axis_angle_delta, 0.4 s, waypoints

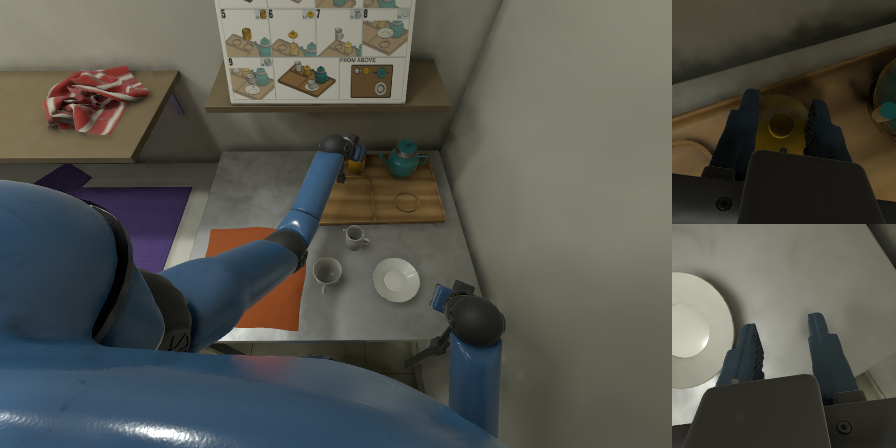R 381 -161 95, 50 -4 -87, -8 -100 0, 36. L 799 186 82, 75 -12 -65, -16 -99 0, 36. Base. Head 19 57. Camera 96 23 738, 51 18 -84, 32 -95 0

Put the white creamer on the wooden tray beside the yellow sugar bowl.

right position: 0.0 0.0 0.0; rotation: -0.04 -0.51 0.86 0.9
left position: -2.1 0.2 2.1; rotation: -0.17 0.31 0.93 0.1
base: 0.0 0.0 0.0
head: -0.1 0.0
